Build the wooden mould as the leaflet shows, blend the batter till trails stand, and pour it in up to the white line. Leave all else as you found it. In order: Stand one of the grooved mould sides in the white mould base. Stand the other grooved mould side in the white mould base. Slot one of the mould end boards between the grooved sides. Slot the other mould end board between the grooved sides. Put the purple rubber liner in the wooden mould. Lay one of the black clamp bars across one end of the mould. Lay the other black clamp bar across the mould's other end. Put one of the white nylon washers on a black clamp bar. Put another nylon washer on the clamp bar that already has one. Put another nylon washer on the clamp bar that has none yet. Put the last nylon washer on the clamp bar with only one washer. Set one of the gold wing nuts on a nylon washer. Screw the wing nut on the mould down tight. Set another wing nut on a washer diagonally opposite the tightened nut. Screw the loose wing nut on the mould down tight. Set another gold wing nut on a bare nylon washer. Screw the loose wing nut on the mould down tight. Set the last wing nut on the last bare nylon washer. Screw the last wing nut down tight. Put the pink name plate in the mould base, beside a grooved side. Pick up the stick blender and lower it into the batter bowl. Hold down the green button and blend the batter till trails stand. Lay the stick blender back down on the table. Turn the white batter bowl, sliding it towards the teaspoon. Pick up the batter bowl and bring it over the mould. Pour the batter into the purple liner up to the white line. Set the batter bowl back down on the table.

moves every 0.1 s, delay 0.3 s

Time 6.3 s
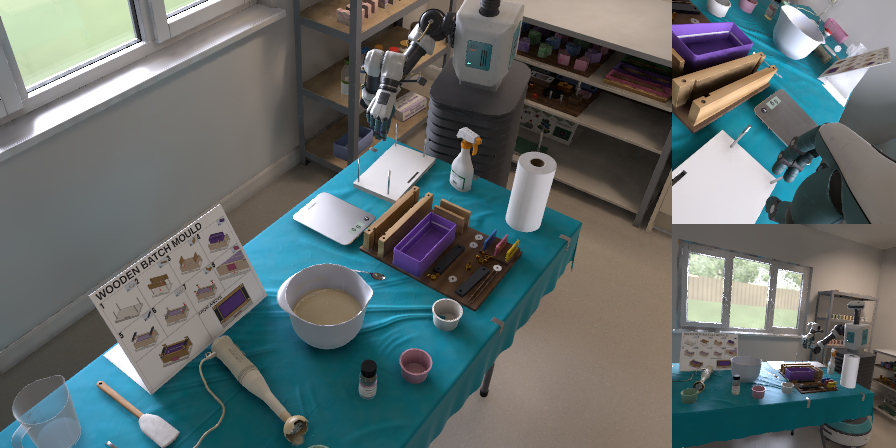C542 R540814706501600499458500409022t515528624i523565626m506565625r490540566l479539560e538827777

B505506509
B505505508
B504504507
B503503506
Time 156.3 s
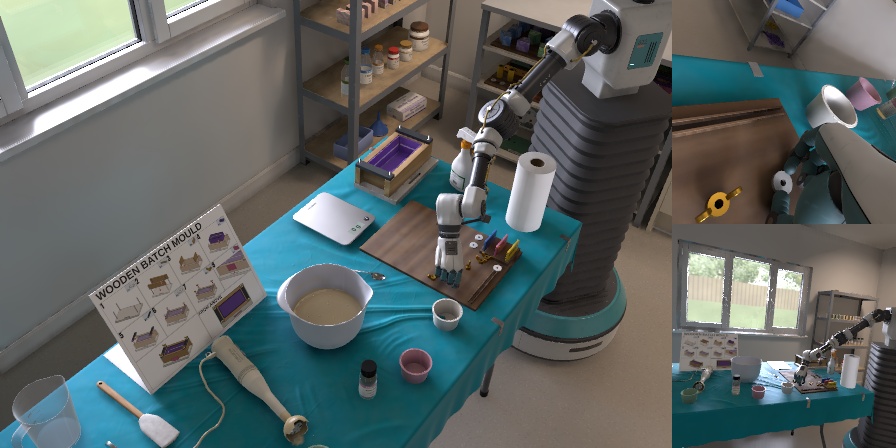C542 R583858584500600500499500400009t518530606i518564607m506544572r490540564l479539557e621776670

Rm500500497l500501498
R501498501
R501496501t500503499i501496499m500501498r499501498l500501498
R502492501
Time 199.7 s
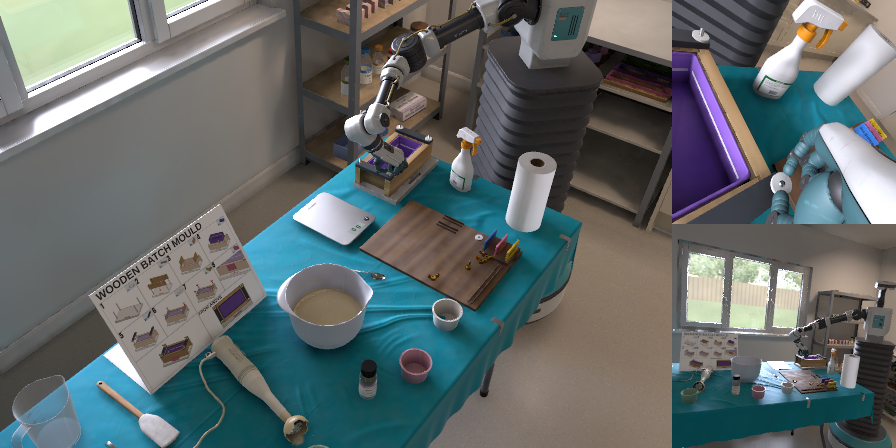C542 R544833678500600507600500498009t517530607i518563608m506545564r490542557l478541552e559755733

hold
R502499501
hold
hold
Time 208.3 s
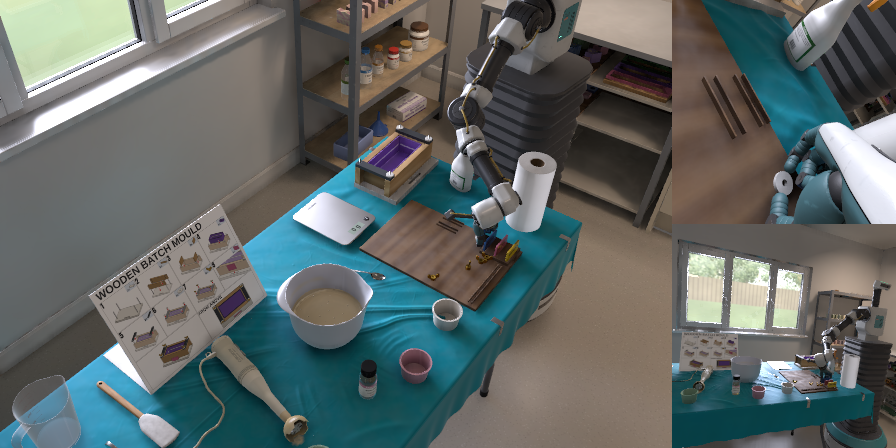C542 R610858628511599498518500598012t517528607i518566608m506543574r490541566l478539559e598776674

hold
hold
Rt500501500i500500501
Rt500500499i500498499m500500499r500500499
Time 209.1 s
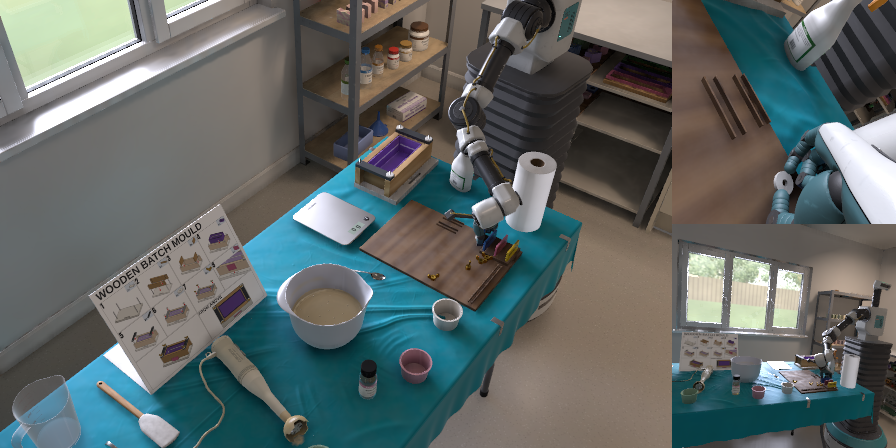C542 R610858628510599499518500598008t517531606i518565607m506543574r490541566l478539559e598776674

Ri500496500m500500497l500500498
Rm500500497r499500497l500500498
hold
Rt500503499m500500497r500501497l500501498
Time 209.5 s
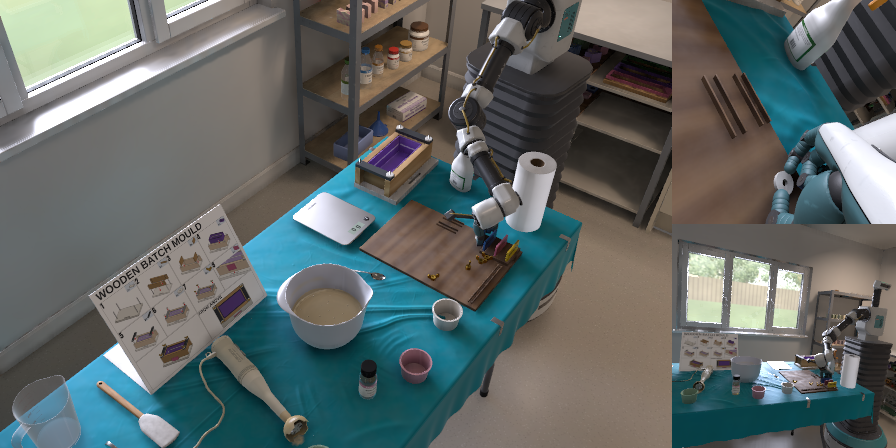C542 R611858628510599498518500598008t518531606i518564607m506543570r491541562l479540556e598776674

R501498500
R500495500
R500491500m500501498r499501499l500501499
R500482500500502501500
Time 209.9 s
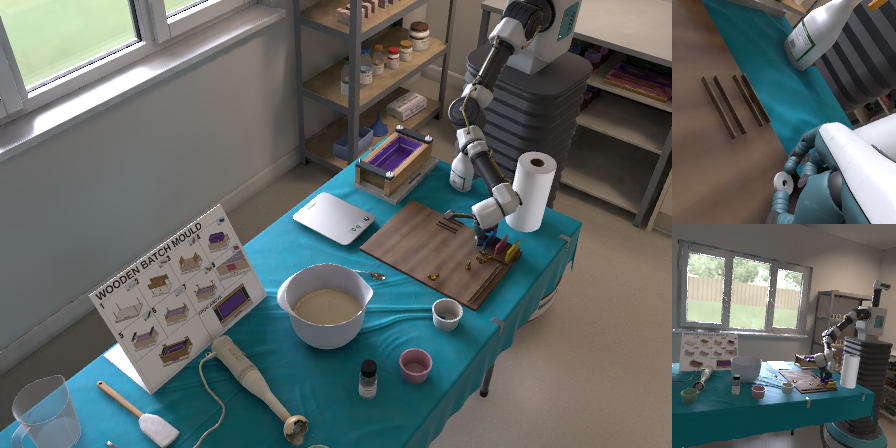C542 R610858628510599498518500598008t517530606i518564607m506543566r490541559l479540553e598776674

R500471499500504503500
R500461497501507505500t501504498i501496498
R500453495502511507500
R501450493503513508500
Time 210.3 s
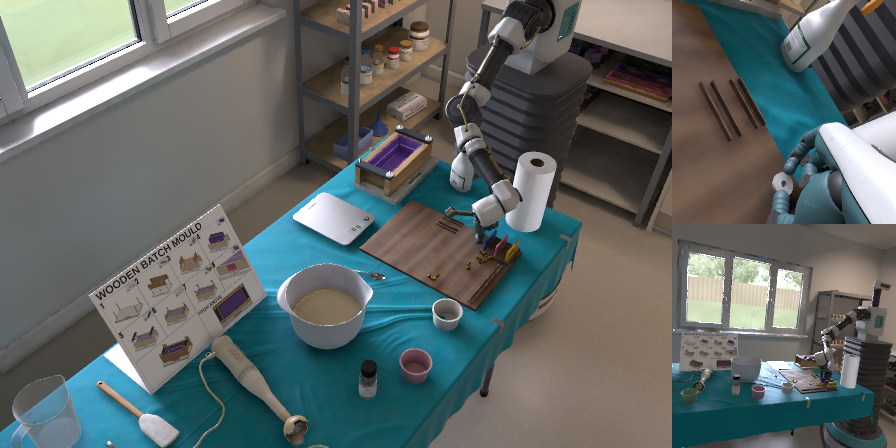C542 R610854627510600498520500598008t517530606i518564608m506544564r490542557l478542552e595774674

R502451493503514508500
R503460494503512506500
R502472496502508505500
R502484498501505503500
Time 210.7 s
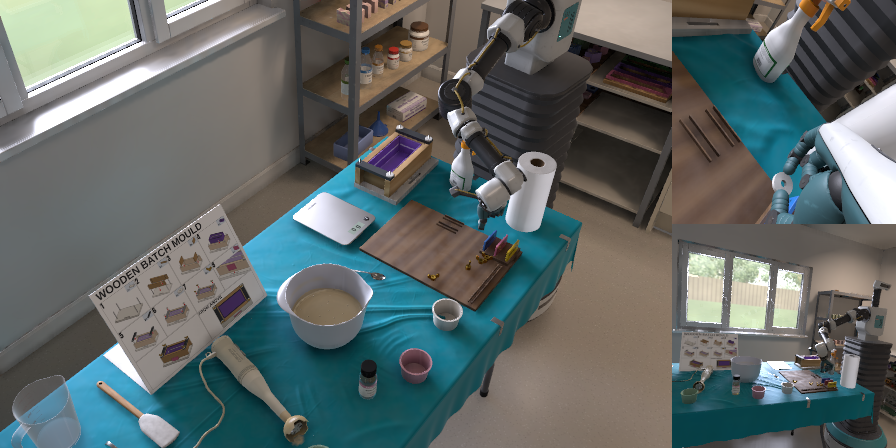C542 R610837625500600500533500594008t518530606i518563608m506544564r489542557l478542552e587760671

R501492500
hold
hold
hold
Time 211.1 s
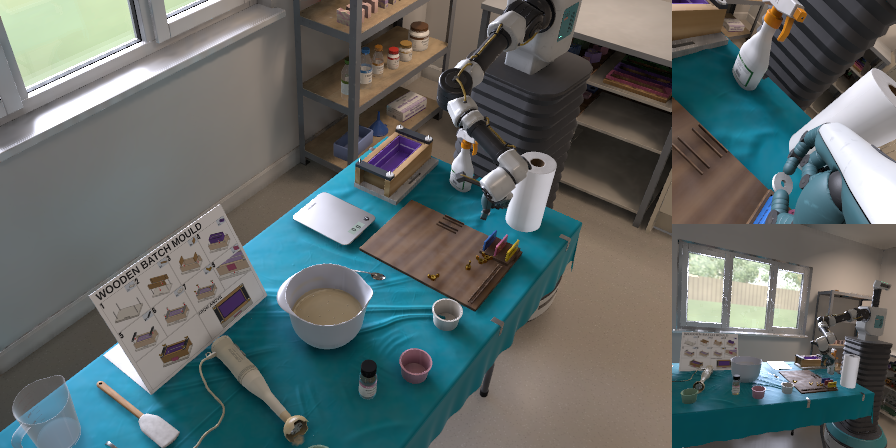C542 R610827623494600503543500590008t518530606i518563608m506544564r489542557l478542552e585749668

hold
B498499497
B493497487
B486495472
R498498503500500499500 B479493457
B472491444
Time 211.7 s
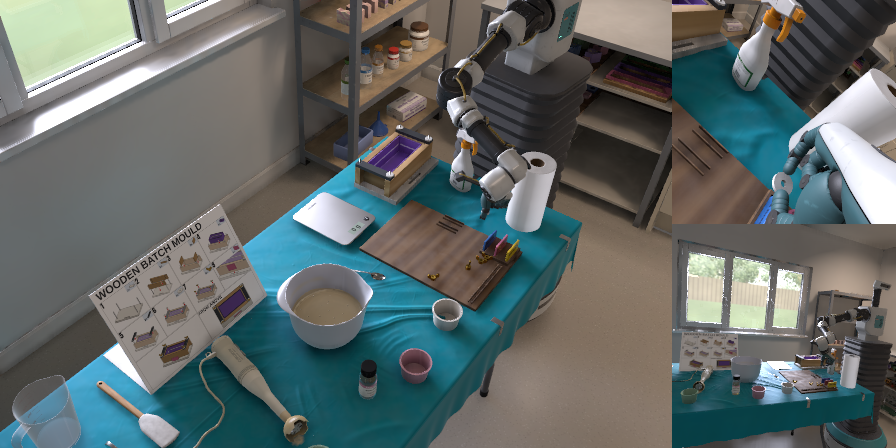C542 R609827623494600503544500590008t518530606i518563608m506544564r489542557l478542552e584749668

B467489435
B463488428
Rt500504499i501495498 B461488425
B461488424
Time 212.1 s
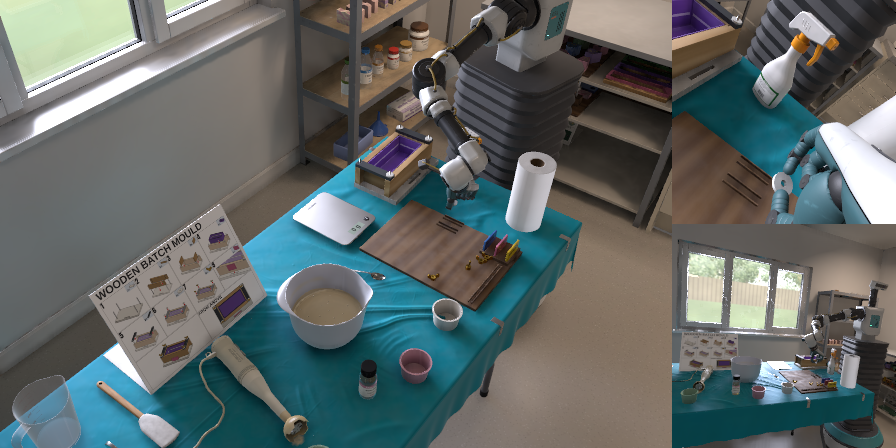C542 R583828637495600504555500583008t518530606i518563608m506544564r489542557l478542552e567749682

B463488428
B467489434
B472491443
B478493455
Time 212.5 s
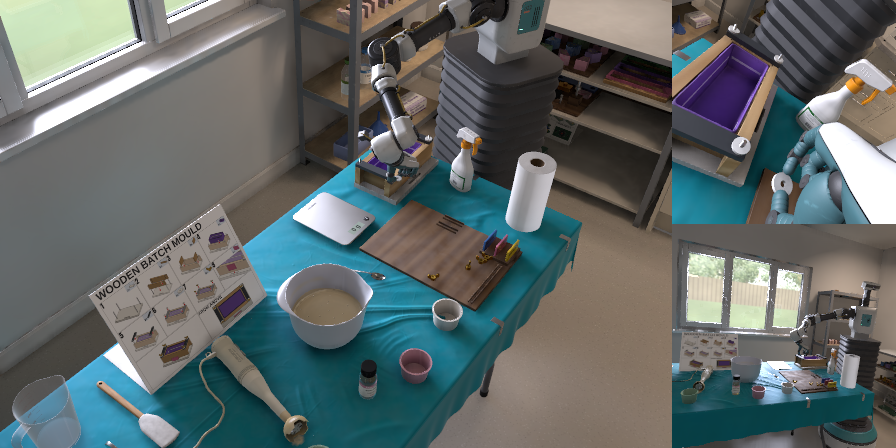C542 R544827667496600505572500569008t518530607i518563608m506544564r489542557l478542552e539749714

B484495469
B492497485
hold
hold
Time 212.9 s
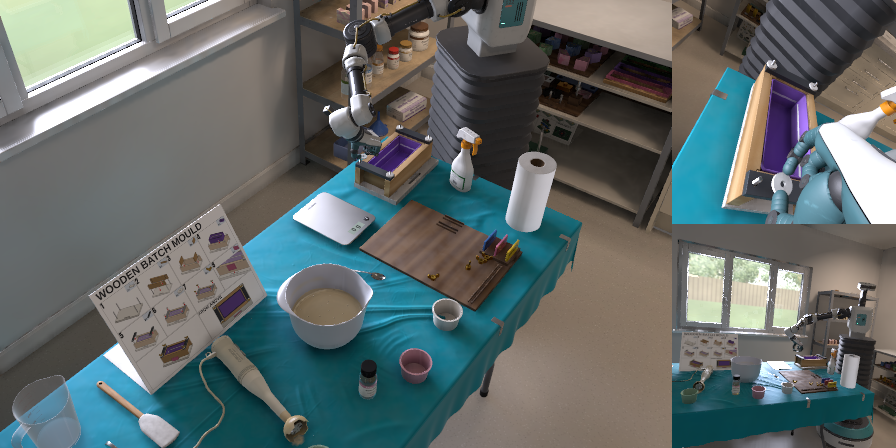C542 R521827694497600505582500557008t518530607i518563608m506544564r489542557l478542552e522749743

hold
hold
hold
hold
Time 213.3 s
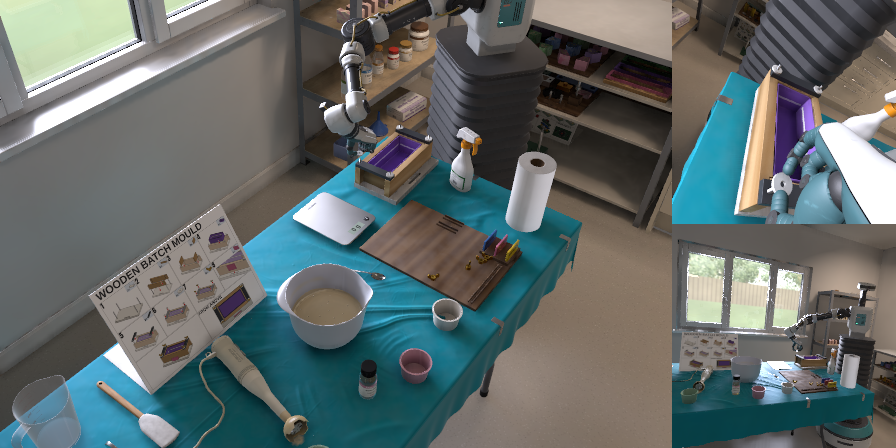C542 R520827696497600505583500556008t518530607i518563608m506544564r489542557l478542552e520749748

hold
hold
R503501499
R505504498
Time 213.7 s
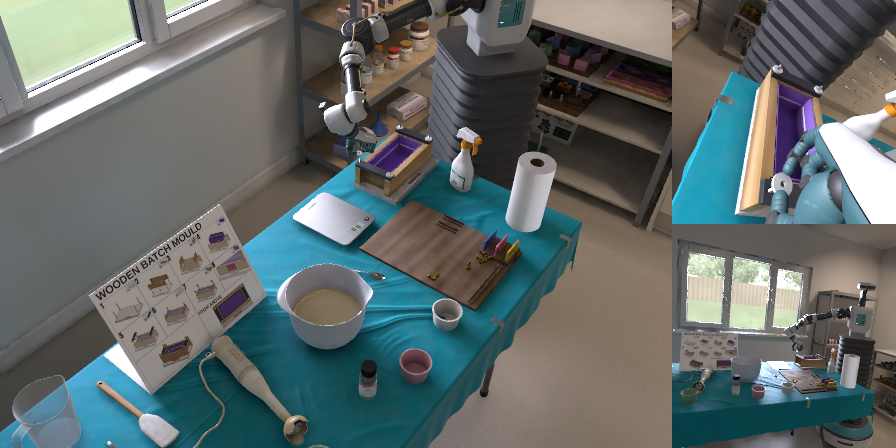C542 R519827696497600505583500556008t518530607i518563608m506544564r489542557l478542552e519749748

R505506499
R503505500
hold
hold
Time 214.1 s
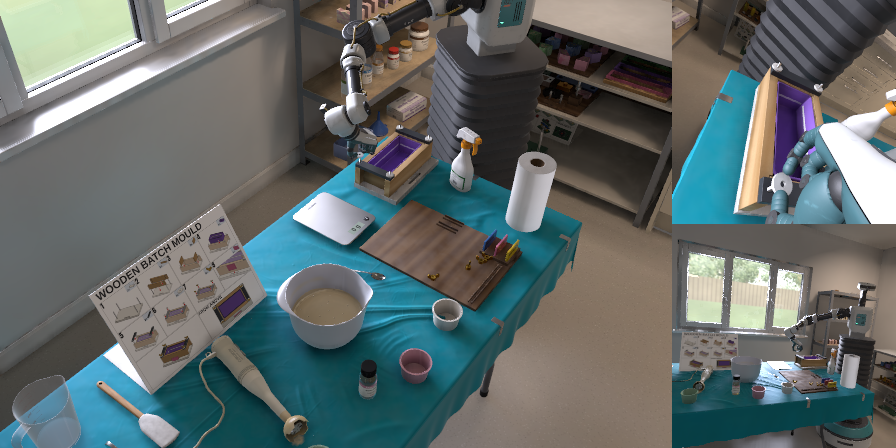C542 R520829696497600505583500556008t518530607i518563608m506544564r489542557l478542552e520751748

hold
R502499501
hold
R502501502
R501501502
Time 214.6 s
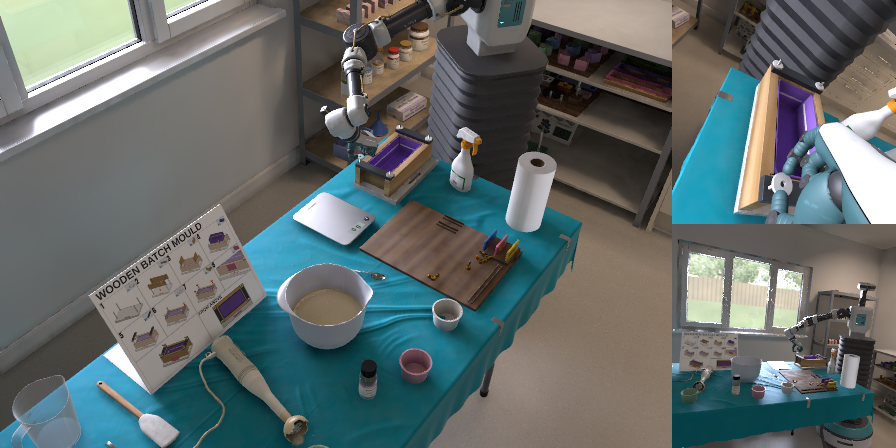C542 R520830695497600505583500556008t518530607i518563608m506544564r489542557l478542552e521754748

R501502502
R501502501
R502502501
R502502501
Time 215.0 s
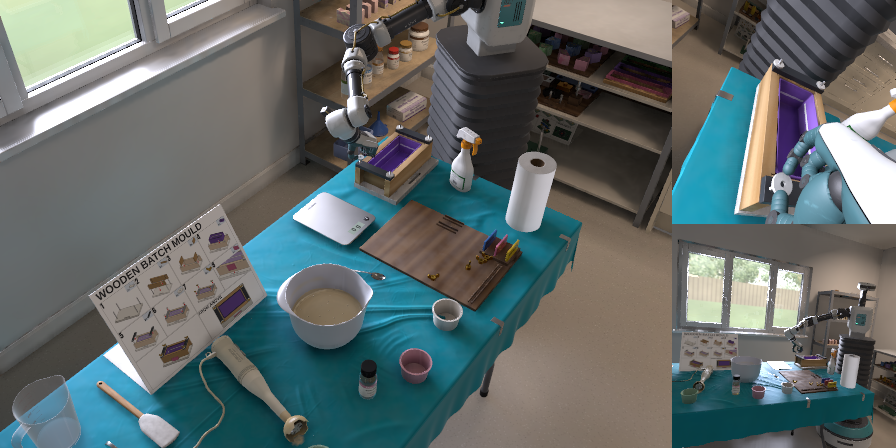C542 R520831696497600505583500556008t518530607i518563608m506544564r489542557l478542552e521755748

hold
R501500501
hold
hold
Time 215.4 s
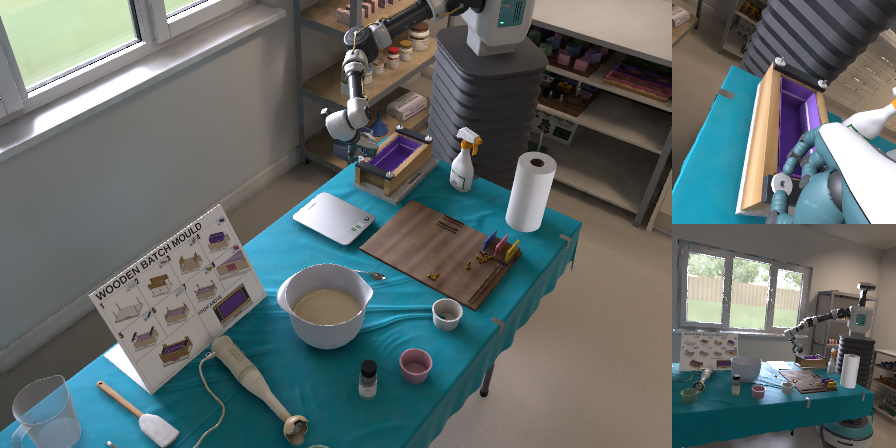C542 R521833696497600505583500556008t518530607i518563608m506544564r489542557l478542552e522756748

hold
R501499501
R501501501
R502504501
R502505500
R501504500
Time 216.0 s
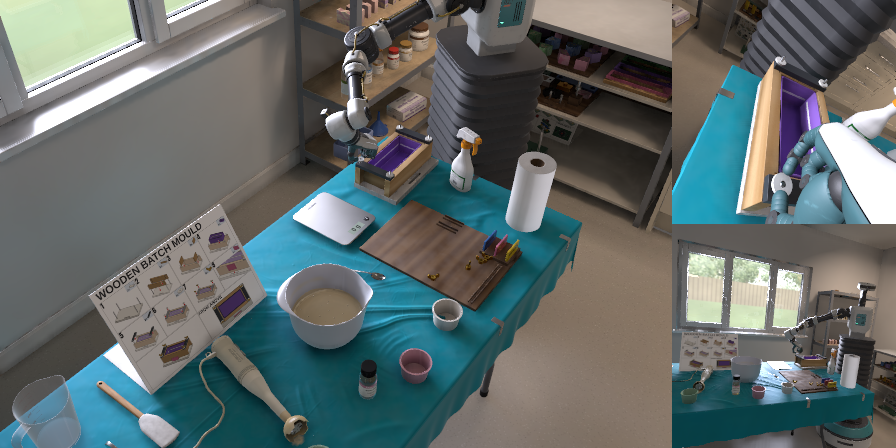C542 R521833696497600505583500556008t518530607i518563608m506544564r489542557l478542552e522757748

R501502501
hold
hold
hold
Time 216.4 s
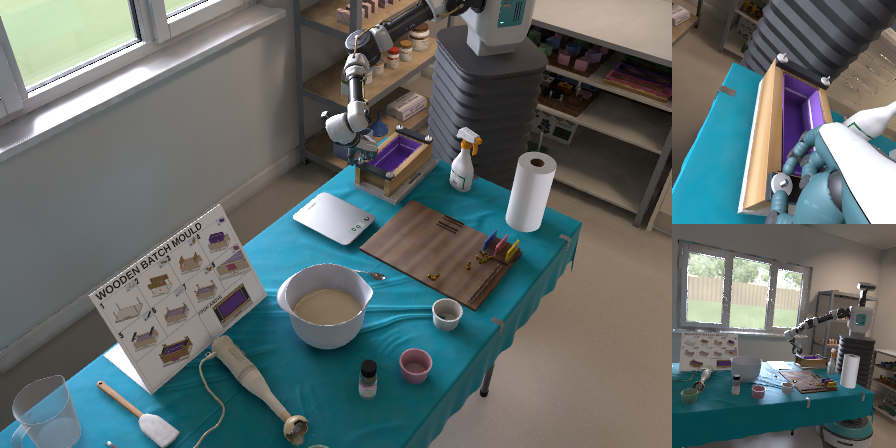C542 R521835696497600505583500556008t518530607i518563608m506544564r489542557l478542552e524760748

Rt500502499i500498499
R501497500t500500499i500499500
Rt500498500i500502500
R501496500t500495500i500505500
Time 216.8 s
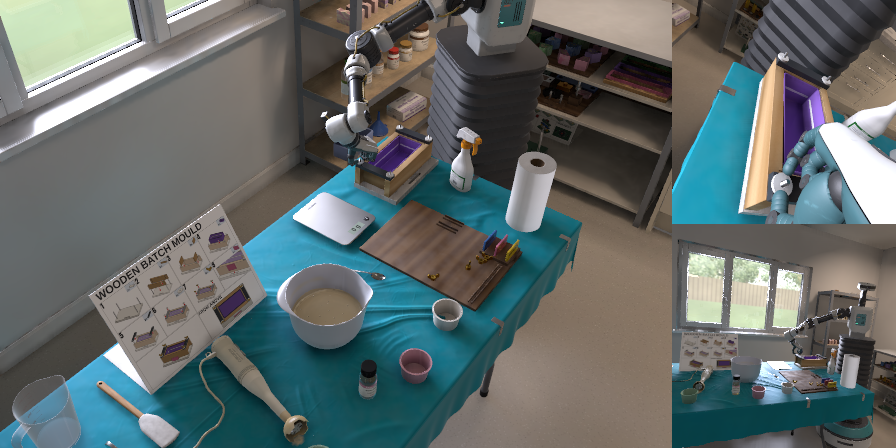C542 R521836696497600505583500556008t518530607i518563608m506544564r489542557l478542552e524760748

R502496501m500500501
R502495501i499503500m500499505r500500502l501498503
R501496501t499500500i499501500m500500506r501497504l500499503
Rm500500506r500499506l501497504
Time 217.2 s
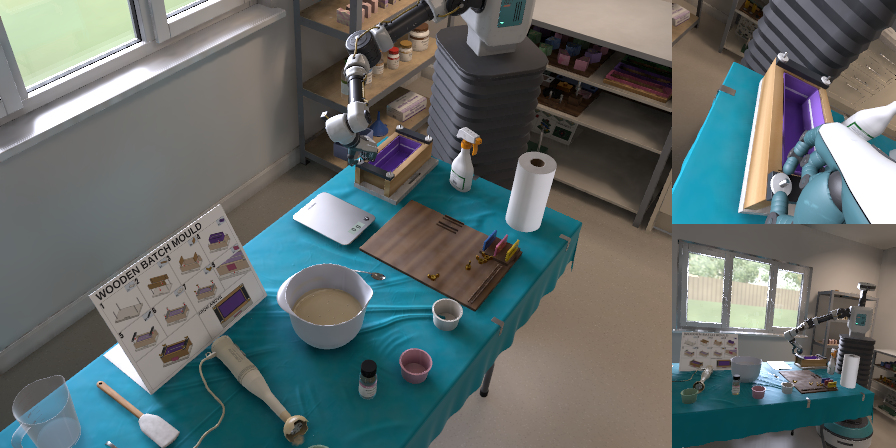C542 R521835696497600505583500556011t518528607i518565608m506544564r489542557l478542552e524760747

Rm500500505l501498503
Rm500500504r500501503l501499503
Rr500500502
R502496500r500500502
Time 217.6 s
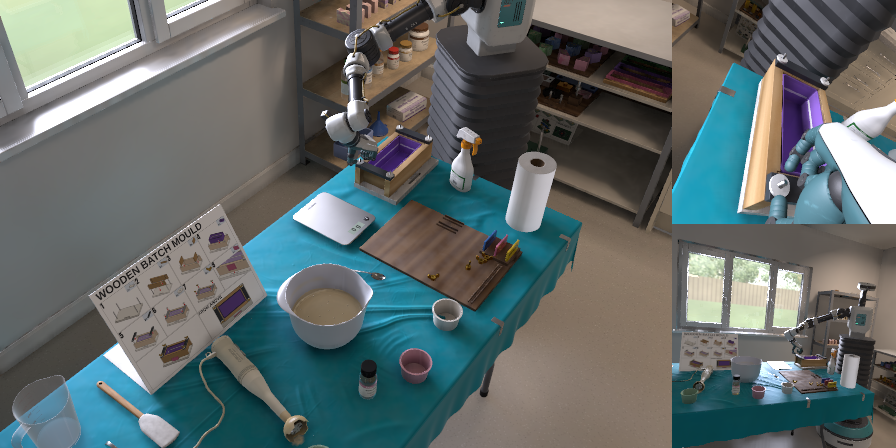C542 R520835696497600505583500556015t517525607i517568608m506544570r490540561l478540555e523759748

R502493500500501500500l500500501
R501490497500504501500t499492501i499508500l500500501
R500489494500508501500
R500491489499513501500t499494500
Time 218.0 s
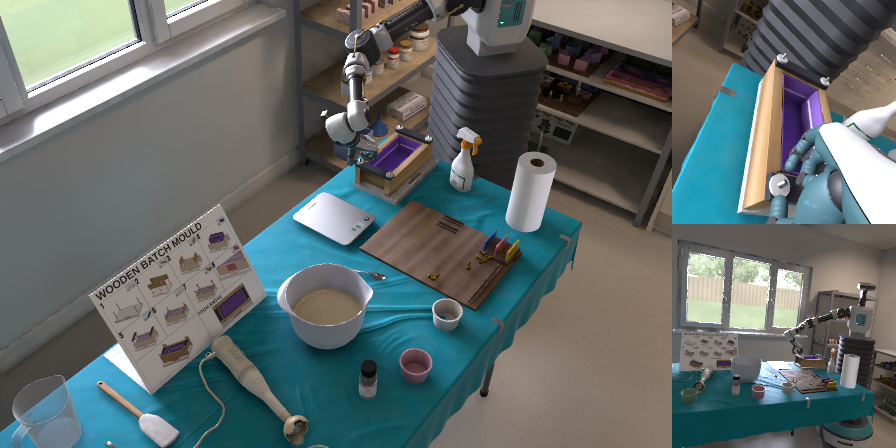C542 R521834696497600505583500556015t517526607i517568608m506544574r490541565l479539558e523759748

R500495485499517501500t500498499
R500499483499519501500
R500500482500520501500
R500500482500520502500
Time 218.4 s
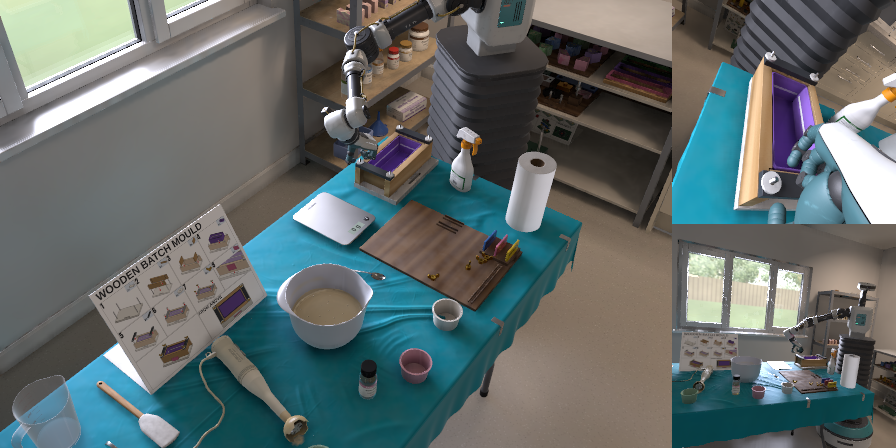C542 R520831693496600505588501548026t516518608i516575608m506544574r490541566l479539559e522756747

R500500482499520502500
R500500483499519502500
R500501483499520502500
R500504482500520502500
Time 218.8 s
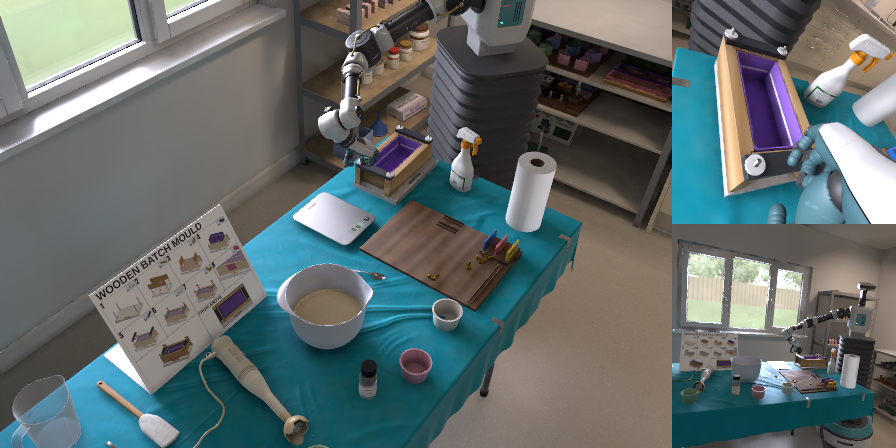C542 R520832687496600506596502527027t516518607i516576608m506544574r490541566l479539559e524758745

R500508482500520502500
R501512482500519502500
R501515483500519502500
R501517483500519502500
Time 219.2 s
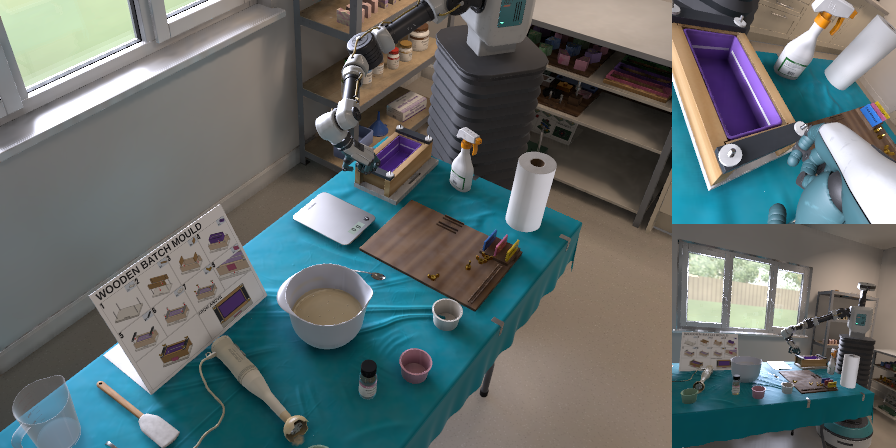C542 R519833679495600507600505497027t516518607i516576608m506544574r490541566l479539559e525760743

R500518482500520502500
R500517483500519502500
R500516484500518501500
R500513487500515501500
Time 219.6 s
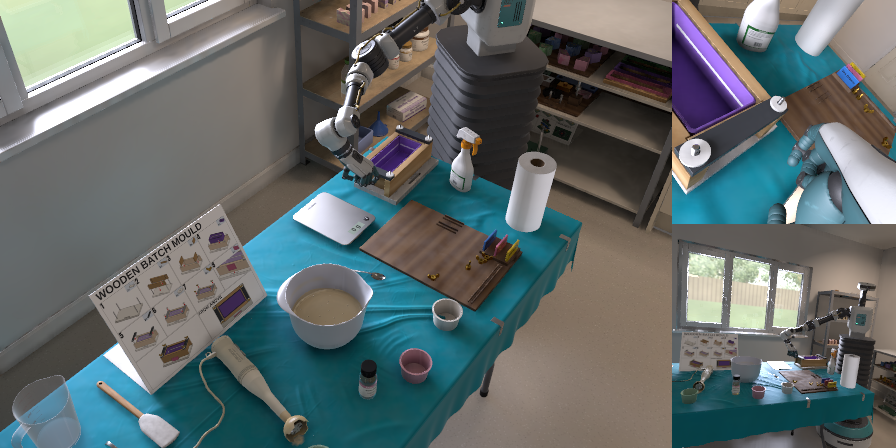C542 R519839672496599509595507471027t516518607i516576608m506544574r490541566l479539559e530765740

R501508491500511501500
R501504495500506501500
R501500499499503501500
hold
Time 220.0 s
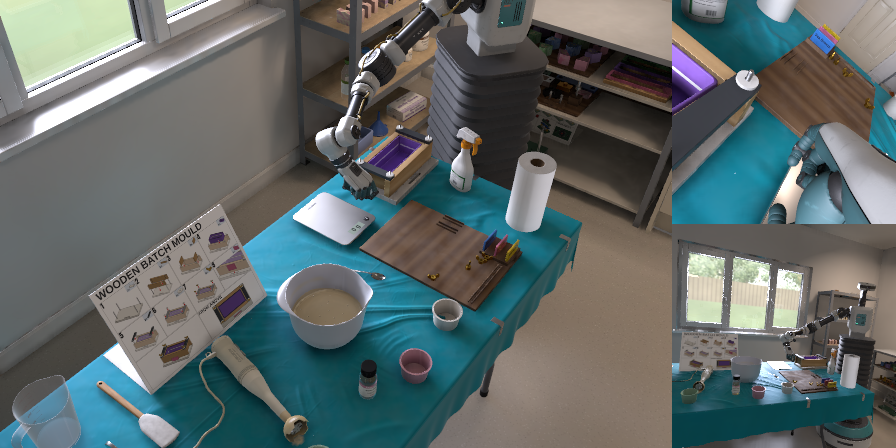C542 R519846665497599511586508449027t516518607i516576608m506544574r490541566l479539559e535770735

hold
hold
hold
hold
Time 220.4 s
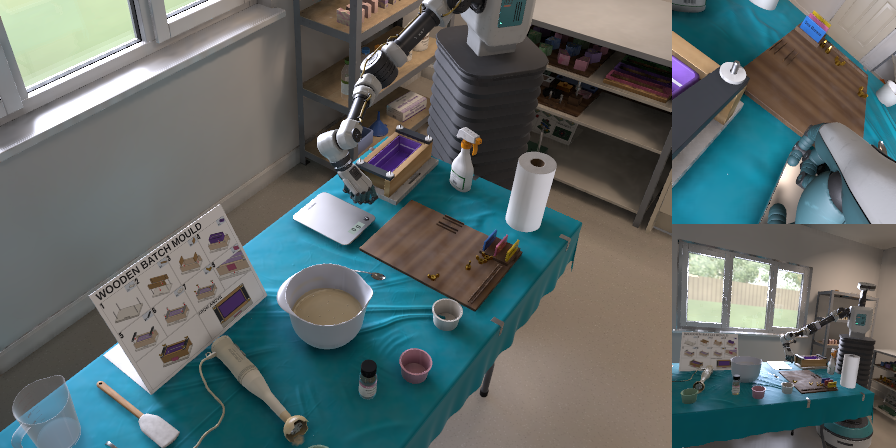C542 R518848664496599510582509444027t516518607i516576608m506544574r490541566l479539559e536771735

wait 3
B503501504
B511503517
R502498501 B521507534
B531511551
B539514562
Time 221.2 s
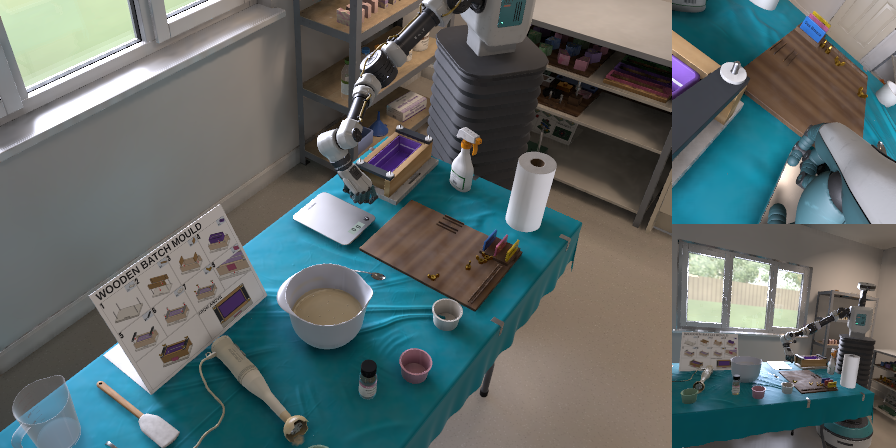C542 R519848663496599510582509444027t516518607i516576608m506544574r490541566l479539559e536770734

B543516567
B541515565
B536513558
B528510546
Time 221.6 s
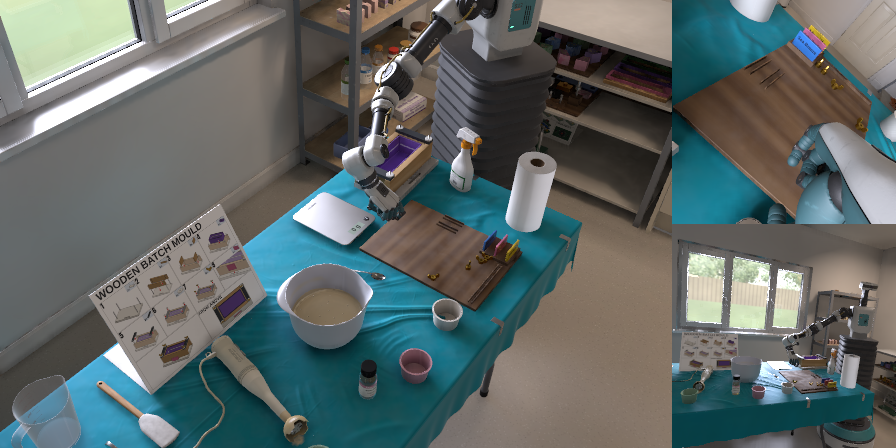C542 R543848639495599509589508455027t516518607i516576608m506544574r490541566l479539559e551771711

B518507530
R498497505500500500500
hold
hold
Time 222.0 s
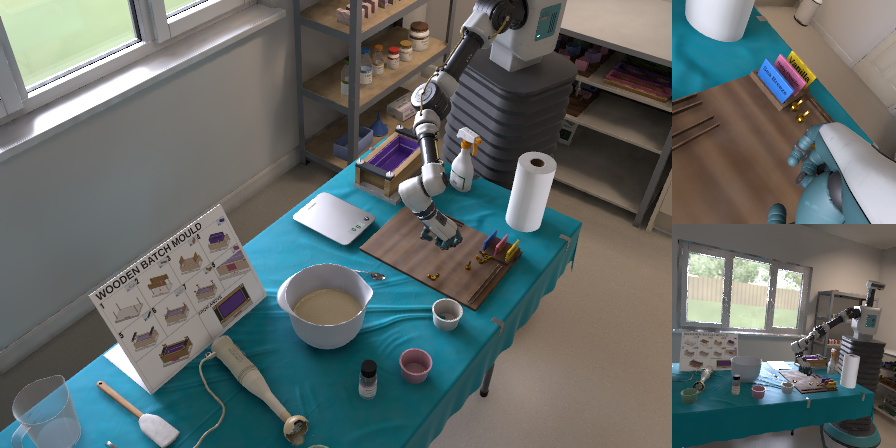C542 R579848610493599509595509471027t516518607i516576608m506544574r490541566l479539559e573770684

hold
hold
hold
hold
